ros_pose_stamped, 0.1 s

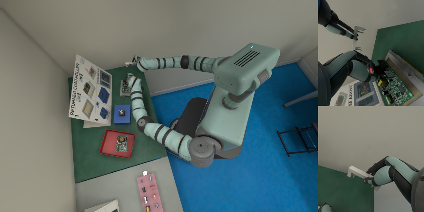R 660 -192 131, 45 9 -89, 43 -89 13, 9, tips 12 30 105, 18 52 107, 2 51 108. L 650 -65 76, 47 17 -87, -46 88 -8, 21, tips 13 -22 106, 18 -57 106, 4 -55 107. Base. Camera 230 348 1005, 12 -34 -93, -90 -43 3
right_pose: {position: {x: 0.6603, y: -0.1921, z: 0.1308}, orientation: {x: 0.943, y: 0.232, z: 0.237, w: 0.012}}
right_gripper: {position: 0.0089}
right_thumb: {thumb_x: 0.0125, thumb_y: 0.0298, thumb_z: 0.1054}
right_index: {index_x: 0.0182, index_y: 0.0519, index_z: 0.1071}
right_middle: {middle_x: 0.0024, middle_y: 0.0507, middle_z: 0.1076}
left_pose: {position: {x: 0.6505, y: -0.0650, z: 0.0764}, orientation: {x: -0.242, y: 0.936, z: 0.023, w: 0.254}}
left_gripper: {position: 0.0215}
left_thumb: {thumb_x: 0.0131, thumb_y: -0.0220, thumb_z: 0.1057}
left_index: {index_x: 0.0180, index_y: -0.0572, index_z: 0.1062}
left_middle: {middle_x: 0.0037, middle_y: -0.0550, middle_z: 0.1066}
base: {forward: 0.0000, left: 0.0000, turn_left: 0.000}

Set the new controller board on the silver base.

right_pose: {position: {x: 0.6601, y: -0.1920, z: 0.1310}, orientation: {x: 0.943, y: 0.232, z: 0.238, w: 0.013}}
right_gripper: {position: 0.0000}
right_thumb: {thumb_x: 0.0128, thumb_y: 0.0451, thumb_z: 0.1004}
right_index: {index_x: 0.0176, index_y: 0.0439, index_z: 0.1049}
right_middle: {middle_x: 0.0033, middle_y: 0.0433, middle_z: 0.1043}
left_pose: {position: {x: 0.6503, y: -0.0658, z: 0.0719}, orientation: {x: -0.245, y: 0.929, z: 0.026, w: 0.275}}
left_gripper: {position: 0.0065}
left_thumb: {thumb_x: 0.0126, thumb_y: -0.0346, thumb_z: 0.1026}
left_index: {index_x: 0.0174, index_y: -0.0495, index_z: 0.1044}
left_middle: {middle_x: 0.0036, middle_y: -0.0493, middle_z: 0.1048}
